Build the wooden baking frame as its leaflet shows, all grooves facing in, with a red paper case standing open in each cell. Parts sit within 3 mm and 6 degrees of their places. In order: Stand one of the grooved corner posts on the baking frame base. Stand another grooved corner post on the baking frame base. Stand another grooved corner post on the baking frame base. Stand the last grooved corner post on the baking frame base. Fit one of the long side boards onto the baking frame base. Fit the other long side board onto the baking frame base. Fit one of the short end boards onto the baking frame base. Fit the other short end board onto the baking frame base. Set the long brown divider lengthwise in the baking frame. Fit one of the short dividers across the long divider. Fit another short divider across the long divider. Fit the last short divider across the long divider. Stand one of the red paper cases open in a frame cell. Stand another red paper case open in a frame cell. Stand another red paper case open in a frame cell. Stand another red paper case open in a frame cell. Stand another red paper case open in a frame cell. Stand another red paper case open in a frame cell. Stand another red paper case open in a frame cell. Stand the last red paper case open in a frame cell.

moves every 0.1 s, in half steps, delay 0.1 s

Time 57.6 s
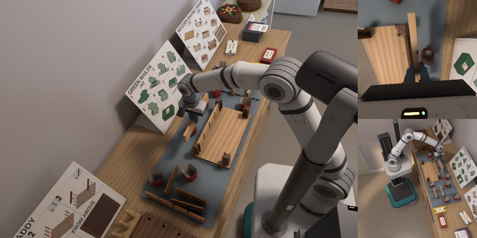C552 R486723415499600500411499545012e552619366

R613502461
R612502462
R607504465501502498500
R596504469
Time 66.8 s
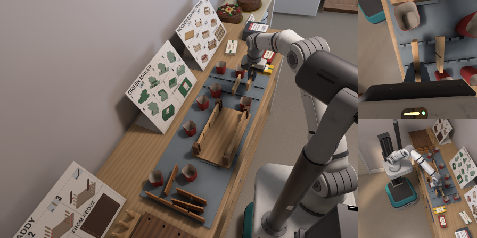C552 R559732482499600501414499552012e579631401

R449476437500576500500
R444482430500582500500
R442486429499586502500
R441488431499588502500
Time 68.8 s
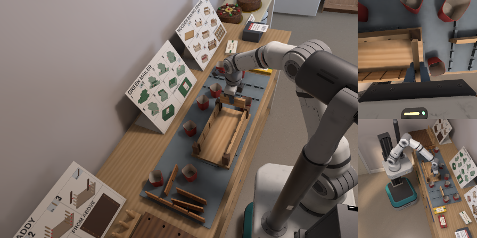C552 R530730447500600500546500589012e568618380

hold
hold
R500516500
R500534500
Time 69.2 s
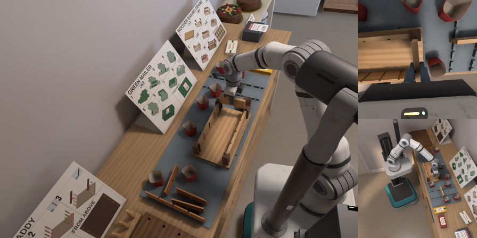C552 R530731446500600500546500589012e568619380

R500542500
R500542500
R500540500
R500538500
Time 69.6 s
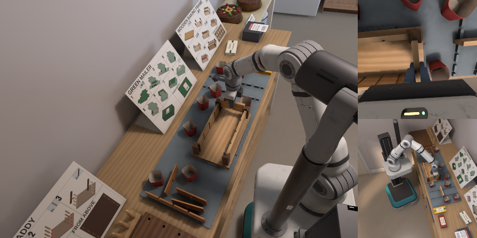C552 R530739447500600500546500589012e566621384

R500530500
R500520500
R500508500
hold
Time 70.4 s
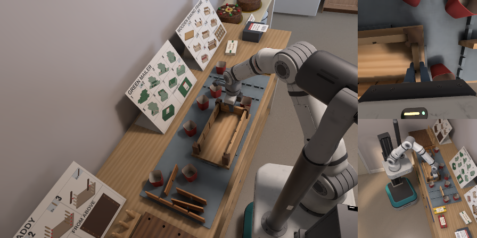C552 R530746447500600500546500589012e564624387

hold
R500500500500500500510
R500500500500500500509
hold
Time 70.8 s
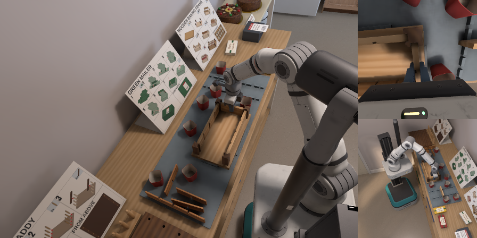C552 R530746447500600500546500589012e564624387

hold
R500492500
R500470500
R500450500
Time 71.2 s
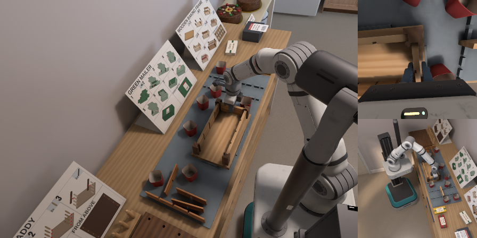C552 R530746447500600500546500589021e564624386

R500440500
R503446508500492500500
R507460525500474500500
R512478547500452500504
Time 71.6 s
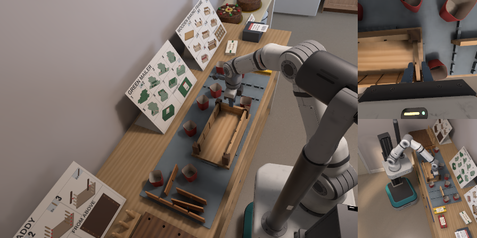C552 R530734447500600500544500590021e567620382

R519496570500432500500
R523508583500418500500
R525514590500412500500
R524516592500410500500
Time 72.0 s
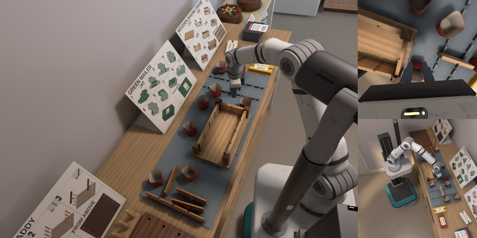C552 R534732461499600500498500600025e568624389

R525518590500410500500
R525518588502412501500
R523516583502418501500
R519514572503430500500
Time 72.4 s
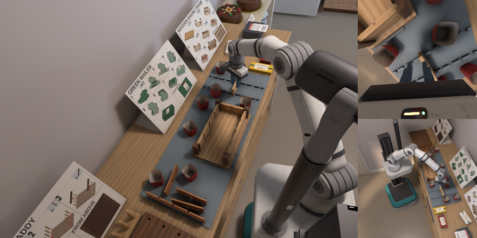C552 R539736481499600500436500577025e569636403

R513516549501452498500
R507514525501472498500
R502506510
hold
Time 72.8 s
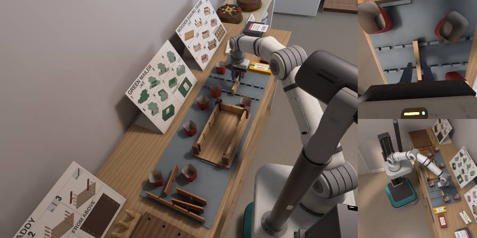C552 R542739492500600500412500547025e569645410

R500500500500500500500
hold
hold
R498514499
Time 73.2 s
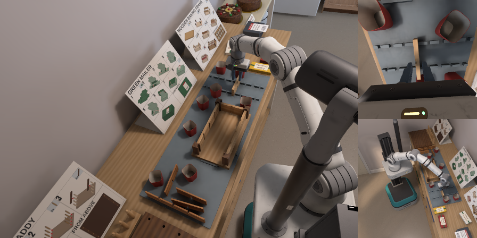C552 R542740493500600500411500546025e569645411

R498530499
R500538500
R502536501
R501534498
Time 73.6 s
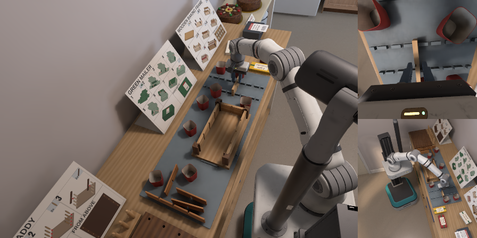C552 R542745493500600500411500546025e569647412

R500532500
R500518500
hold
hold
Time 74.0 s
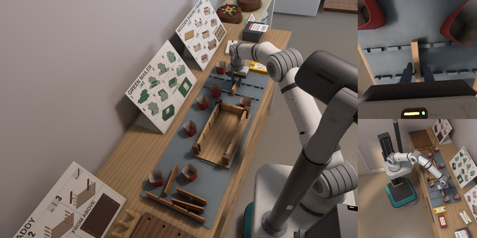C552 R542751493500600500411500546025e569650414

R500500500502500501475
R500500500
hold
hold
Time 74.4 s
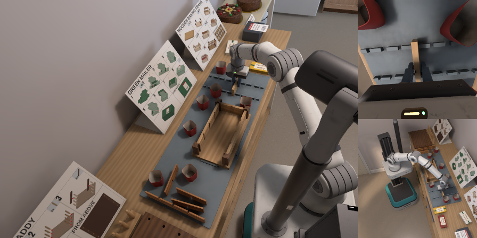C552 R542751493499600501411499546014e569650413

hold
hold
hold
hold
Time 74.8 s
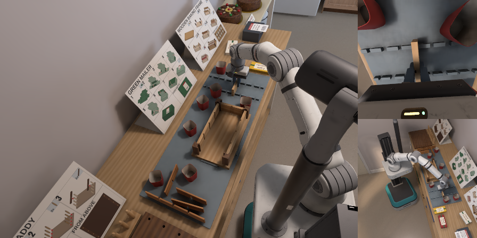C552 R542751493499600501411499546012e569650413

R500476500
R500452500
R500426497
R500412497
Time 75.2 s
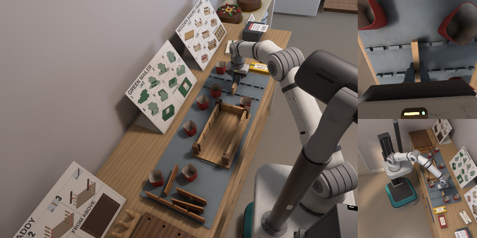C552 R542746493499600501411499546012e569648412

R500410500
R498422496498498499500
R491442479498492499500
R483460459500482500500
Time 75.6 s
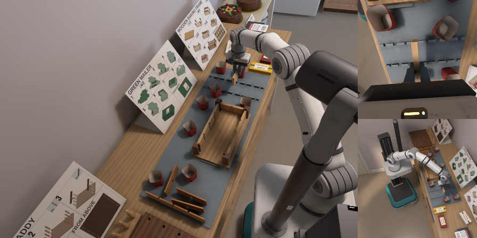C552 R542728492499600501411499546012e570641408

R469476428500470500500
R459488404500460500500
R455498390500454500500
R455502387500454500500
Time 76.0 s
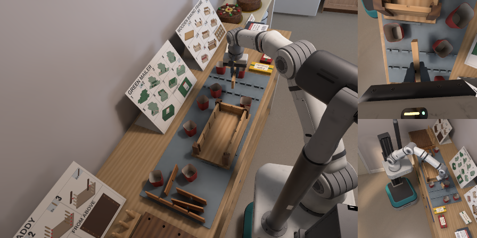C552 R536722478499600501403499526012e569630397

R453504386497454500500
R452504387497452500500
R454504388498452499500
R455504387500454500500
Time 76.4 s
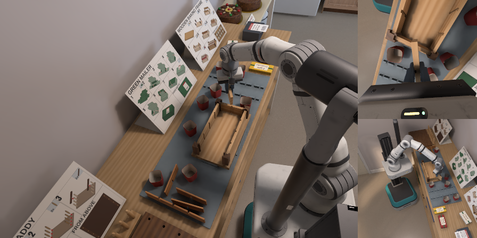C552 R526723453499600501400499490012e567620381

R452504387499454502500
R452504387499452502500
R454504388500452500500
R454504388498454499500
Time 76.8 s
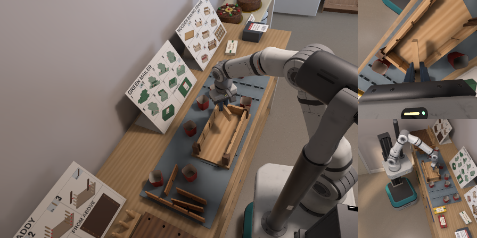C552 R516724429499600501410500456012e566614368

R452504387498454499500
R452504387499454502500
R455504390499454502500
R457504397499456502500
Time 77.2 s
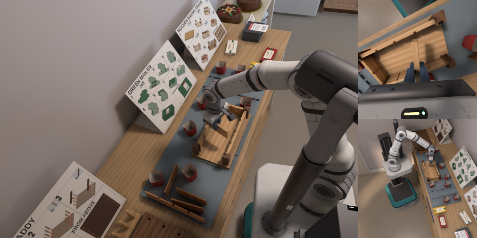C552 R506725404499600501431500428012e565610357

R464502419497466500500
R476500445498476499500
R487500473500488500500
hold
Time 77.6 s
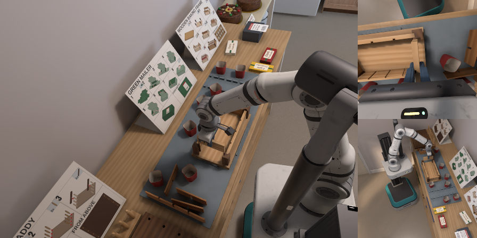C552 R499726386500600500453500412012e563609350

R500500500
hold
R500500500
R500508500
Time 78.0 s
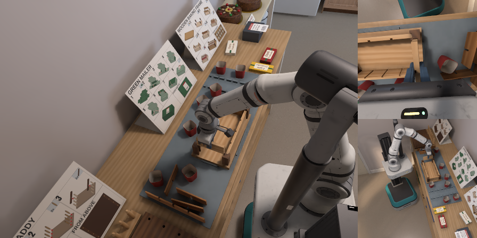C552 R498726385499600501454500411012e563609349

R500518500
R500518500
R500512500
R500510500
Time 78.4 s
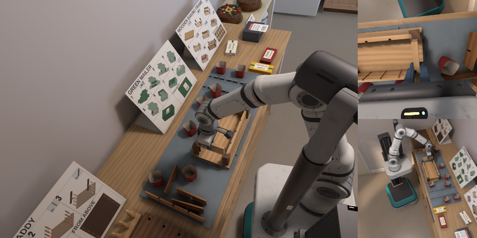C552 R498729385499600500454500411012e561610350

R500510500
hold
hold
hold
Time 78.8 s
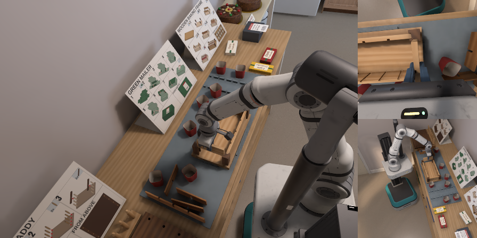C552 R498731385499600501454500411012e560610351

R499516502
R499534502
R500542500
R503542500
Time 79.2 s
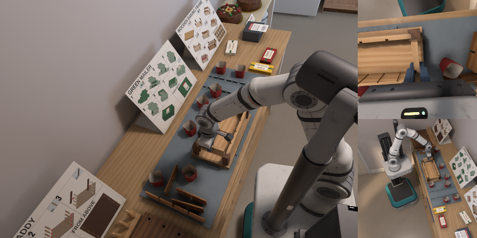C552 R498735385499600501454500411012e558611352

R501540498
R500538500
R499530502
R500520500
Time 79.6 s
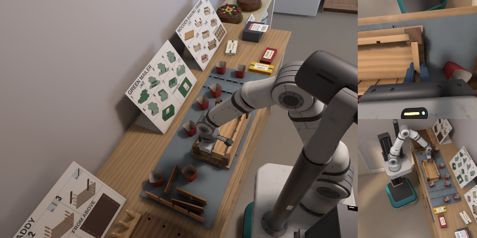C552 R498744385499600501454500411012e553614355

R500508500
hold
hold
R501502498500500500510
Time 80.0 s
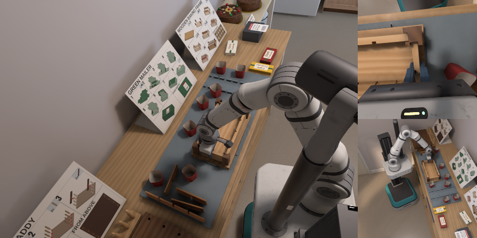C552 R498746385499600501454500411012e551615356

R501502498500500500509
R500502500
hold
R500486500
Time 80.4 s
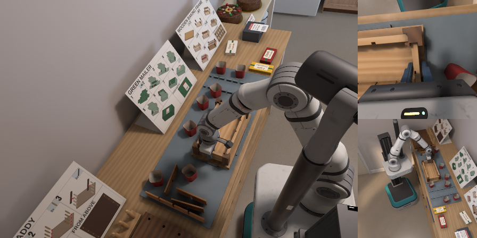C552 R498746385499600501454500411021e551616356

R500462500
R498444499
R497436497
R483446483
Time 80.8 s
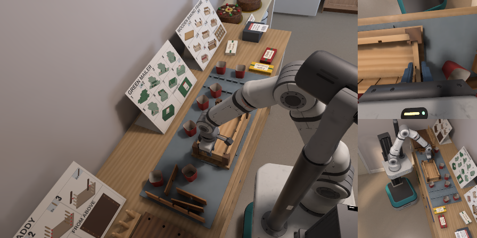C552 R498739385499600501454500411021e555613354

R462466459
R436488437498500499497
R419506419
R411516413499500502497
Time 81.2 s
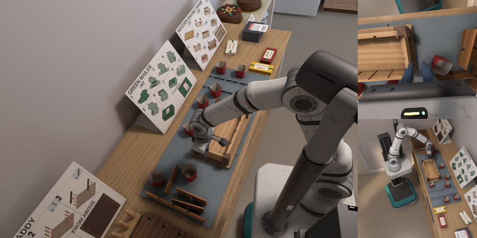C552 R490731376500600501454500411021e556612349

R410518409
R410518409
R410520409
R410520412
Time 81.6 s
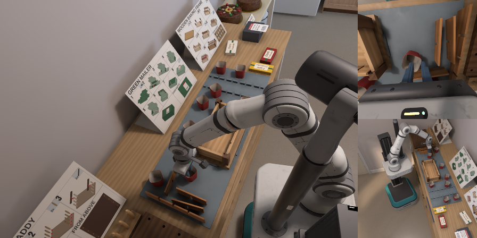C552 R471735357500600500454500411018e543617343

R411518413
R424516423
R442512442
R465508467
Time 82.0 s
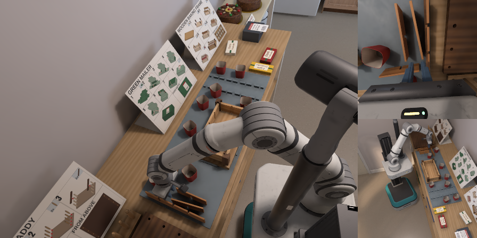C552 R453739338500600500454500411018e530626335

R485504487
hold
hold
hold
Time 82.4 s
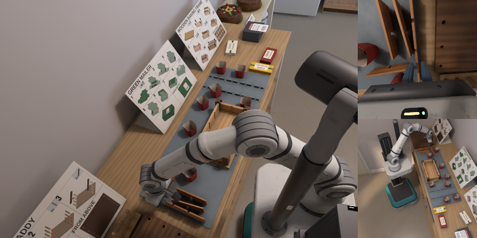C552 R448740333499600500454500411018e526629333

hold
R502514501
R502530501
R500538500
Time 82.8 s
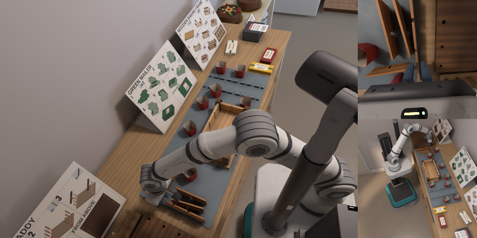C552 R448741334499600500454499411018e526629333

R500538500
R500536500
R500530500
R500518500
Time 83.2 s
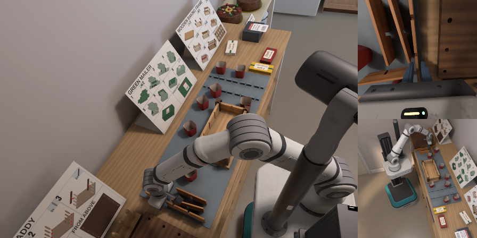C552 R448749334499600500454499411018e522633334

hold
hold
R500498500500500500482
hold
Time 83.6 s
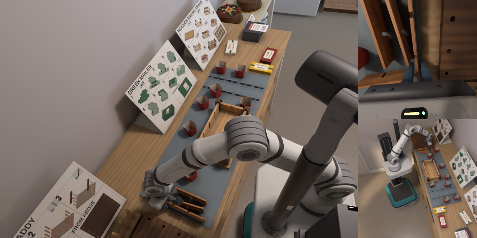C552 R448752334499600500454499411018e521634334

hold
hold
hold
hold
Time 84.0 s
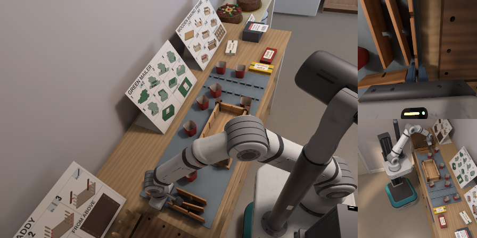C552 R448752334499600500454499411006e521634334

hold
hold
R502476501
R502450501
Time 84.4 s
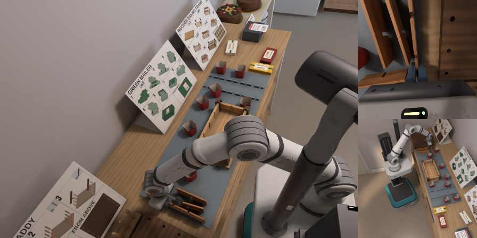C552 R448752334499600500454499411005e521634334

R500424500
R500410500
R500410500
R505422504498498499500
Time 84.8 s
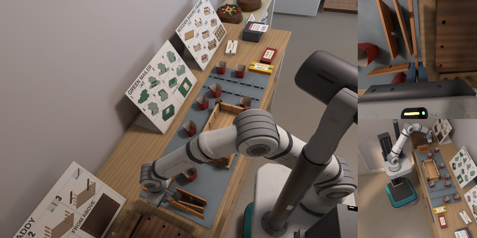C552 R448737334499600500454499411005e528628333

R516442519498488499500
R531460537500476500500
R553478561500462500500
R571490583501450498500
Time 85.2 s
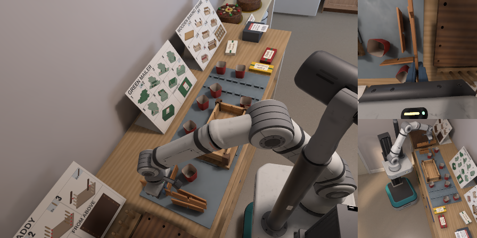C552 R452724338499600499462499407005e535622335

R580498593501444498500
R582502595500442500500
R582504595500442500500
R581504596503442500500
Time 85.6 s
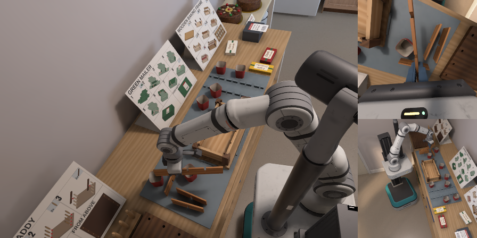C552 R468723357499600499502499400005e547615342

R581502596503442500500
R581502596501442498500
R582504595501442498500
R581504596503442500500
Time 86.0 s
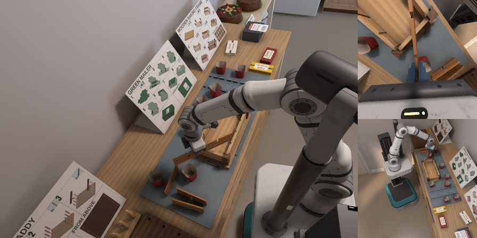C552 R485723378499600499544500410005e557611349

R581502596503440500500
R579504592501442498500
R568510580501452498500
R553514564501462498500
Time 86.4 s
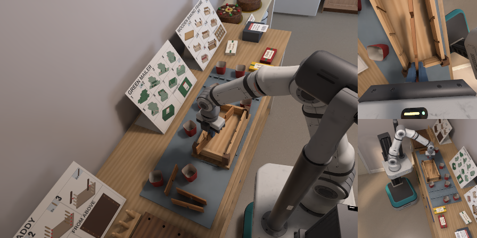C552 R503724399499600499578501438005e564610355

R531522537501476498500
R511528515
R502518504
R499504502502500501500
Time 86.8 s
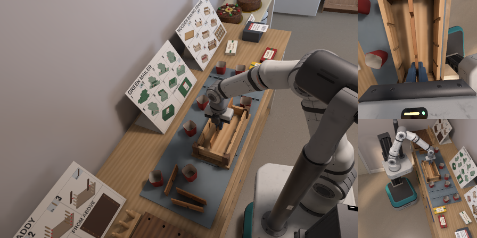C552 R510729408499600499589500454005e564611360

R500500500
hold
hold
R500508500
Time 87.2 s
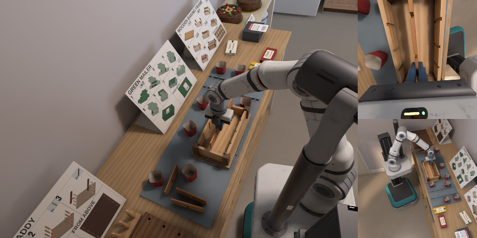C552 R510730408499600500589501454005e564611360

R501518498
R500518500
R500514500
R500510500
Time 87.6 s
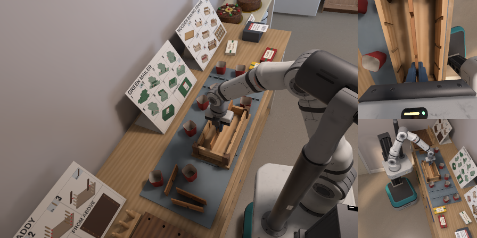C552 R510733408499600500589501454005e563612361

R500510500
R500506500
hold
hold
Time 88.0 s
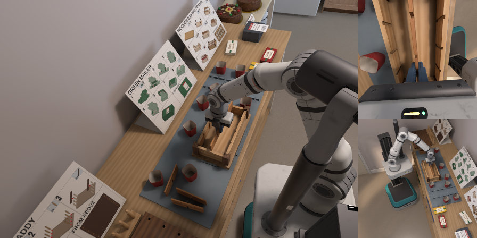C552 R510735408499600500589501454005e562613362

R500514500
R500528500
R500534500
R500534500
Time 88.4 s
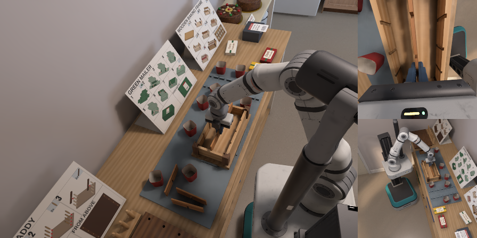C552 R510738408499600500589501454005e561614363

R501532498
R500528500
R500522500
R500516500
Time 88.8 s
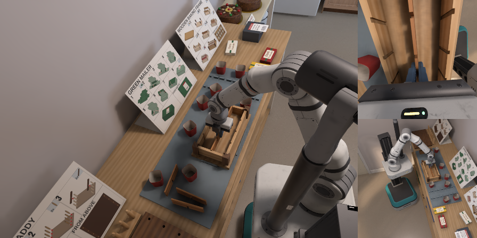C552 R510745408499600500589501454005e557616366

hold
R500502500
hold
hold
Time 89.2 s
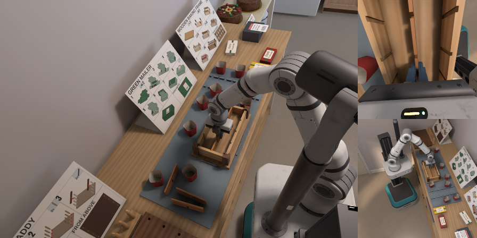C552 R510747408499600500589501454005e556617367

R500500500
hold
hold
hold
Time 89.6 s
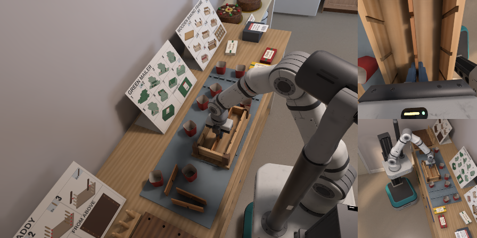C552 R510747408499600500589501454005e556617367

R500500500500500500510
hold
hold
hold
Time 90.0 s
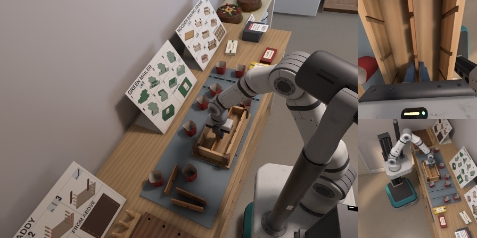C552 R510747408499600500589501454015e556617367

R500492500
R500472500
R500448500
R501428498
